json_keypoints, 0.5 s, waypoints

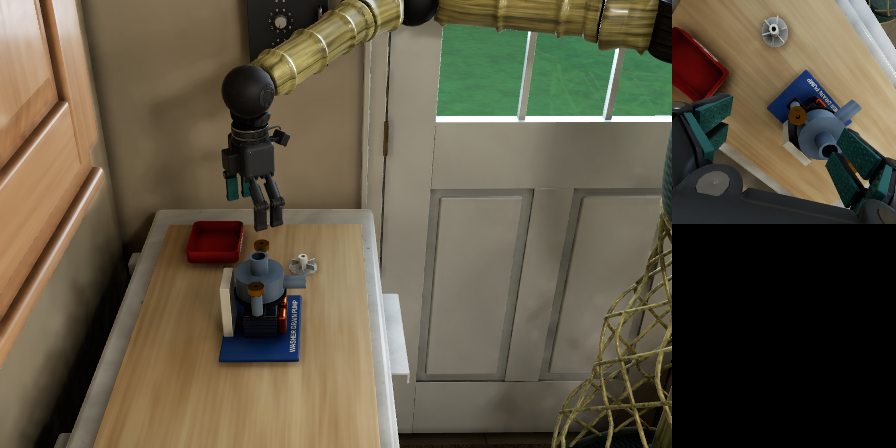R 867 -290 1063, 1 -1 -100, -16 99 -1, 112. Base. Camera 1138 869 1738, -30 -81 -51, -94 35 0
{"arm": {"points": [865.8, -288.7, 1183.2, 877.6, -354.8, 1063.8, 855.9, -224.6, 1062.6]}, "base": [0.0, 0.0, 0.000]}

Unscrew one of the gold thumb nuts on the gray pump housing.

{"arm": {"points": [867.0, -289.4, 1181.9, 877.8, -355.4, 1062.4, 856.8, -225.1, 1061.5]}}
